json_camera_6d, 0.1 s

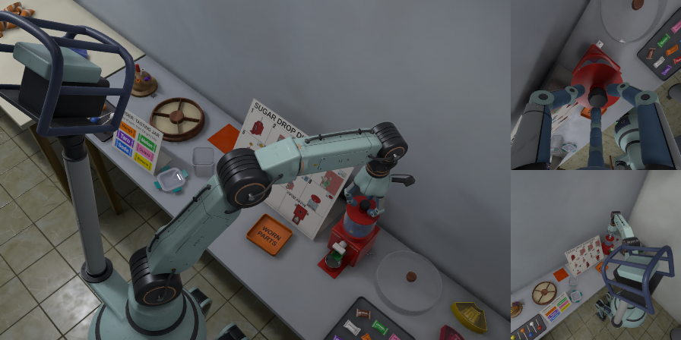R 302 91 1270, -1 61 79, -58 63 -50, 39, tips 0 -27 146, 24 13 146, -24 14 146. Base. Camera 1324, 1 -60 -80
{"arm": {"position": [0.302, 0.091, 1.270], "rotation": [0.811, 0.469, -0.350, -0.585, 0.635, -0.505], "gripper": 0.039, "thumb": [0.000, -0.027, 0.146], "index": [0.024, 0.013, 0.146], "middle": [-0.024, 0.014, 0.146]}, "base": [0.000, 0.000, 0.000]}

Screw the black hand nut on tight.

{"arm": {"position": [0.301, 0.092, 1.270], "rotation": [0.989, 0.124, -0.077, -0.145, 0.781, -0.607], "gripper": 0.039, "thumb": [0.000, -0.027, 0.146], "index": [0.025, 0.013, 0.147], "middle": [-0.024, 0.014, 0.146]}, "base": [0.000, 0.000, 0.000]}
